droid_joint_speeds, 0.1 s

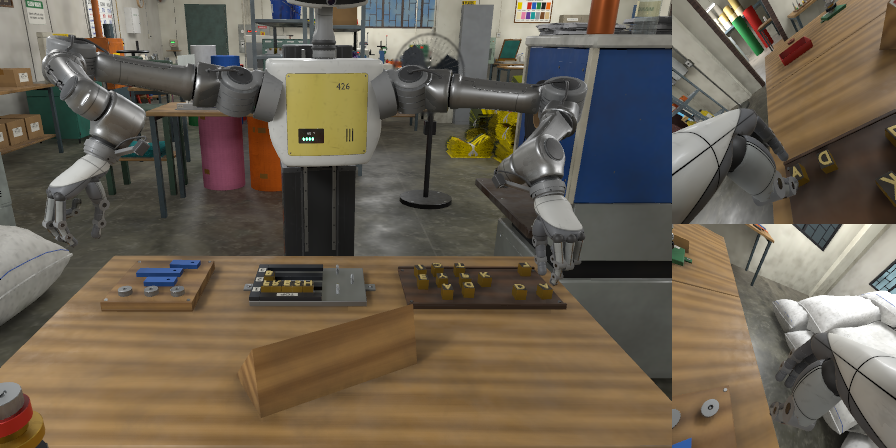R joints 57 99 -61 111 -118 75 -92, 525 -519 132, 0 0 -100, 61 -79 0, 29, tips 15 28 134, 25 73 135, 7 73 135, -11 44 72. L joints 57 76 -75 114 42 -51 71, 664 355 58, 2 0 -100, -100 -1 -2, 14, tips 15 -29 134, 17 -72 135, 7 -47 80, -11 -43 71. Torso joints 654. Base. Camera 1478 -184 478, -93 14 -34, 15 99 0

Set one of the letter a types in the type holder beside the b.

[0.01, 0.00, 0.00, 0.00, 0.01, 0.01, -0.01, 0.72, 0.000, 0.000, 0.000, 0.000, 0.000, 0.000, 0.000, 0.000, 0.000, 0.000, 0.000, 0.000, -0.01, 0.01, 0.02, -0.01, 0.02, 0.01, -0.03, 0.87, 0.000, 0.000, 0.000, 0.000, 0.000, 0.000, 0.000, 0.000, 0.000, 0.000, 0.000, 0.000, -0.005, 0.000, 0.000, 0.00]
